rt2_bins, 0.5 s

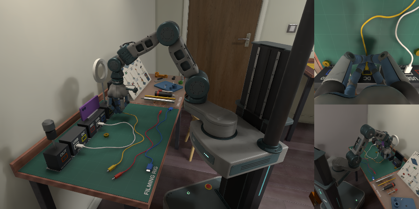R 452 -354 853, 4 -3 -100, 98 20 3, 7, tips 0 -9 155, 11 0 155, 0 17 157, -16 0 158. Base. Camera 551 588 1361, -29 -84 -46, -95 32 0

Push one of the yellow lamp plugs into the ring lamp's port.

0 136 123 128 128 128 128 255 128 127 129 129 128 129 128 130 129 127 128 129 128 128 128
